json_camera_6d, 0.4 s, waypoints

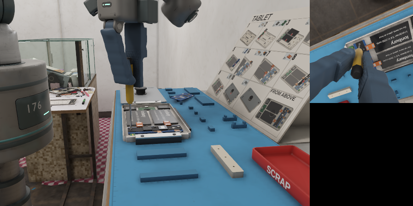R -40 -41 463, 0 97 25, 54 -22 82, 12. Base. Camera 203, 0 -97 -26
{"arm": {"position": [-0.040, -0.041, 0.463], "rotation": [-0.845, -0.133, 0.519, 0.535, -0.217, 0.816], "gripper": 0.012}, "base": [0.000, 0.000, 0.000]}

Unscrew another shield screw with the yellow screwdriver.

{"arm": {"position": [-0.045, -0.038, 0.466], "rotation": [-0.924, 0.104, -0.368, -0.382, -0.237, 0.893], "gripper": 0.003}, "base": [0.000, 0.000, 0.000]}
